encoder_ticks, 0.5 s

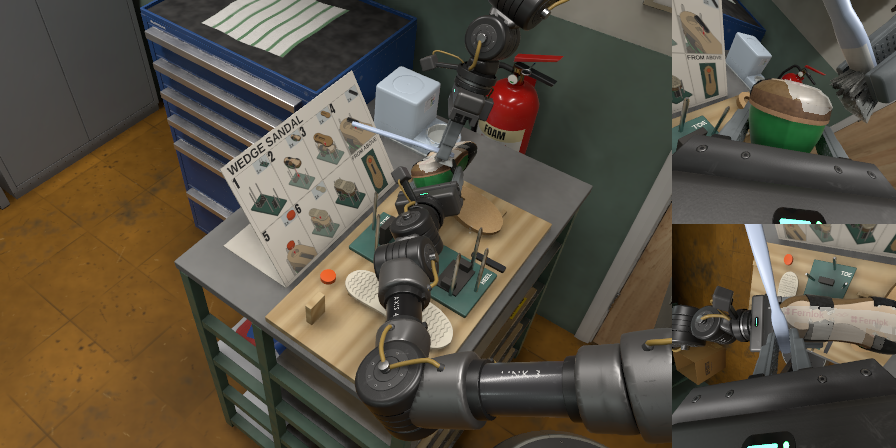R joints 110 29 -109 106 -51 13 -29, 543 -100 346, 10 41 -91, 37 -86 -35, 17. L joints 58 19 -82 91 -12 -1 -95, 554 -122 253, 24 -94 -23, -85 -32 43, 73. Torso joints 876. Base. Camera 251 726 1096, 36 -56 -74, -85 -53 0
3298,2384,805,3255,1473,2197,1718,17,2704,2268,1113,3083,1914,2040,964,73,876,0,0,2048

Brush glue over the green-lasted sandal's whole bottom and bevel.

3294,2384,805,3259,1475,2188,1720,0,2701,2269,1114,3085,1918,2042,962,65,876,0,0,2048
